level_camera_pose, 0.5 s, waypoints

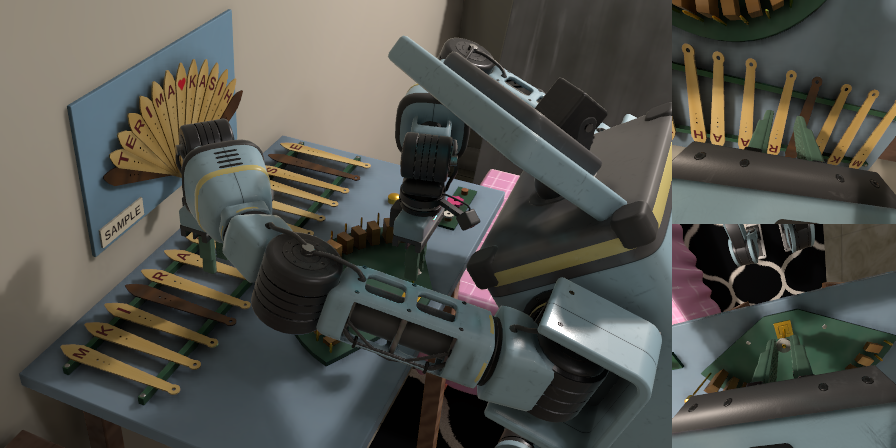R 152 826 1079, 0 100 0, -42 0 -91, 18. L -168 807 1067, 1 100 1, -42 1 -91, 30. Base. Camera 1700, 2 57 82, 100 -3 0
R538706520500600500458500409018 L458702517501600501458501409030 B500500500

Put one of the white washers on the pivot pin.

R538708520500600500458500409011 B500501500
